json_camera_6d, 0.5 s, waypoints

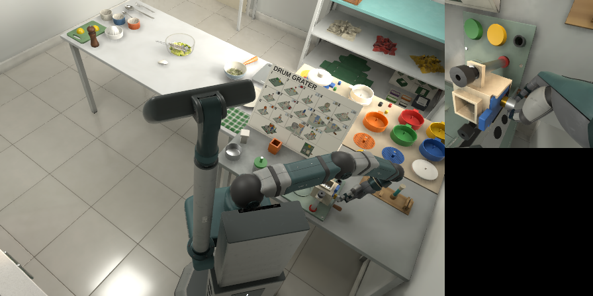R 513 221 1432, -91 38 -14, 6 47 88, 12, tips 15 26 125, 16 61 126, 7 45 63. Base. Camera 2150, 7 -63 -78
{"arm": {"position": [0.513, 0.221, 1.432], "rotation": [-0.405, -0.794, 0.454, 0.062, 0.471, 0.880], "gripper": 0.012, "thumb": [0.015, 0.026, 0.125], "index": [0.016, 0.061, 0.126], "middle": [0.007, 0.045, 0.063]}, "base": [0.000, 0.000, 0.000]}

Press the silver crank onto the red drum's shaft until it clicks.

{"arm": {"position": [0.511, 0.220, 1.432], "rotation": [-0.450, -0.790, 0.416, 0.107, 0.415, 0.904], "gripper": 0.000, "thumb": [0.015, 0.038, 0.122], "index": [0.017, 0.050, 0.122], "middle": [0.006, 0.045, 0.063]}, "base": [0.000, 0.000, 0.000]}
